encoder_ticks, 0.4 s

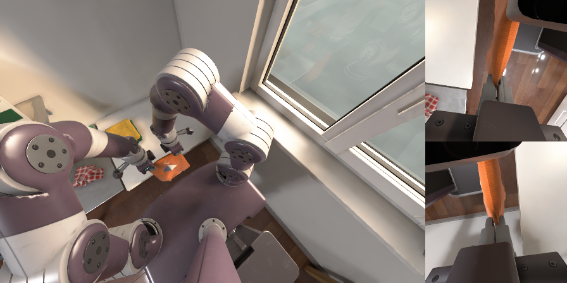R joints -28 -1 43 113 0 24 -62, 301 -64 258, 0 0 -100, 100 0 0, 6. L joints -26 7 31 121 0 21 -65, 305 70 260, 0 0 -100, -100 0 0, 8. Torso joints 838. Base. Camera -11 -39 893, 35 -27 -89, -61 -79 0
1733,2039,2542,3337,2043,2326,1341,6,1757,2125,2404,3423,2047,2293,1314,8,838,0,0,2048

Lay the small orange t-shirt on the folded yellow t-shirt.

1733,2039,2541,3336,2044,2327,1340,0,1757,2127,2404,3421,2048,2293,1312,6,838,114,51,2049
